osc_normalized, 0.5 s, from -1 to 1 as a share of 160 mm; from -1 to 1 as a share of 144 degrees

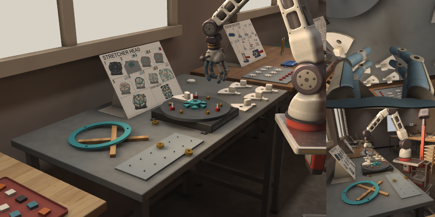R 642 -302 115, -10 -12 -99, 69 -73 2, 41, tips 18 -29 147, 18 29 147, -18 29 147, -18 -29 147. Base. Camera 771 1426 584, 7 -94 -34, -100 -7 -2

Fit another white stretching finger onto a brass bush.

[-0.450, -0.552, -0.060, -0.002, 0.006, 0.073, 0.34, 0.000, 0.000, 0.000, 0.000, 0.000, 0.000, 0.000, 0.000, 0.000, 0.000, 0.000, 0.000, 0.000, 0.000, 0.000]
